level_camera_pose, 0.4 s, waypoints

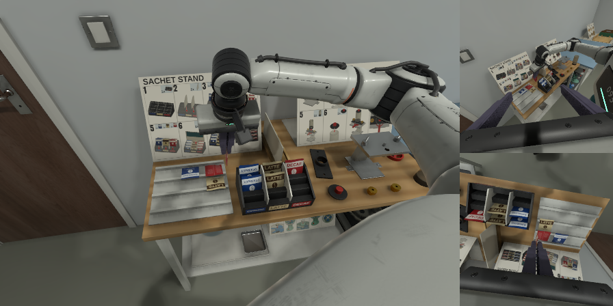R -11 387 416, -5 94 33, -99 1 -17, 3. L -211 107 94, 47 53 70, 85 -7 -52, 128. Base. Camera 569, 0 70 72, 100 0 0
R497597354495594533401501483003 L447527274547553570585493448128 B500500500

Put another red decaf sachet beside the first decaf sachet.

R520595353499599511414494551006
